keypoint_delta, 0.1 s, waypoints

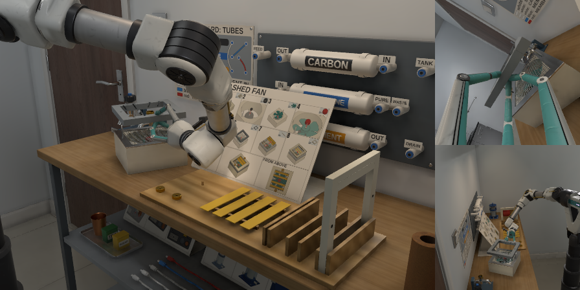R -190 351 1273, -52 -4 85, -3 100 2, 10, tips 0 -22 198, 5 5 196, -3 5 197. Base. Camera 513, 0 32 95, 100 1 0

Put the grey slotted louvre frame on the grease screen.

R500520501502468500498532501t500543481i483469485m520467483 B500501500
